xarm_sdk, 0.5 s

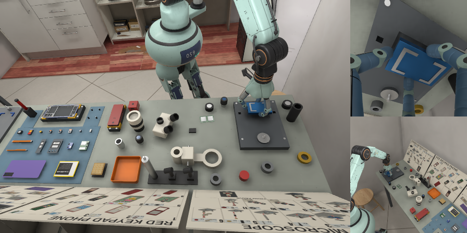R 570 -98 878, 1 0 -100, 70 71 1, 56, tips 0 -33 146, 33 18 146, -33 19 146. Base. Camera 810 -607 1514, -53 31 -79, 63 76 -13
arm.set_servo_cartesian([570.0, -98.5, 878.4, 179.5, 0.6, 135.4])
arm.set_gripper_position(335)
arm.move_thumb(0.0, -32.9, 145.5)
arm.move_index(32.8, 18.2, 145.8)
arm.move_middle(-32.5, 19.0, 146.2)
base.move(0.0, 0.0, 0.0)

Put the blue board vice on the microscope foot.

arm.set_servo_cartesian([570.1, -98.0, 868.3, 179.4, 0.4, 134.9])
arm.set_gripper_position(247)
arm.move_thumb(0.0, -22.4, 142.4)
arm.move_index(12.7, 12.2, 139.8)
arm.move_middle(-12.8, 11.4, 140.2)
base.move(-0.2, 0.0, 0.0)
